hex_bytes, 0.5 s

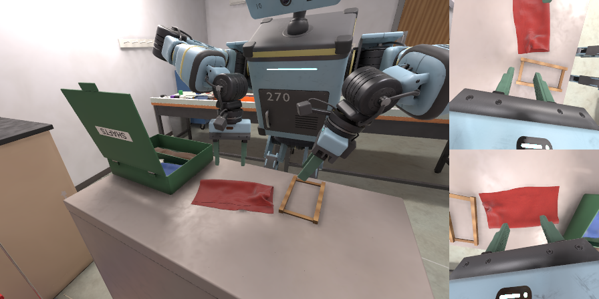R 2 295 527, -4 100 -8, -100 -3 8, 64. L 183 269 421, -36 91 21, 49 0 87, 41. Base. Camera 420, -2 44 90, 100 5 0

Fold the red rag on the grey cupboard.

7DC7C77F57F57FB8C76AA7FA7FE7EF7F68187FCA05800800800
